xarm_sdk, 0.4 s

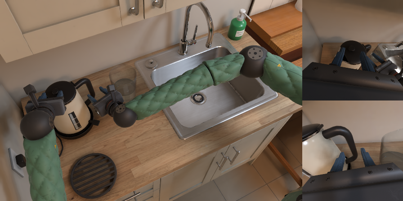R 843 498 1047, 92 27 -30, 28 -96 0, 49. L 799 650 1180, 83 -25 -49, -29 -96 0, 47. Camera 155 572 1930, 52 -24 -82, -44 -90 -1
right.set_servo_cartesian([843.0, 498.2, 1047.0, 179.4, -72.7, 17.0])
right.set_gripper_position(380)
left.set_servo_cartesian([798.8, 650.2, 1179.9, -179.9, -60.8, -17.1])
left.set_gripper_position(362)

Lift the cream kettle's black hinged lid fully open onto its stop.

right.set_servo_cartesian([874.0, 507.0, 1036.8, 179.4, -72.7, 17.1])
left.set_servo_cartesian([829.8, 642.2, 1158.0, -179.9, -60.8, -17.0])
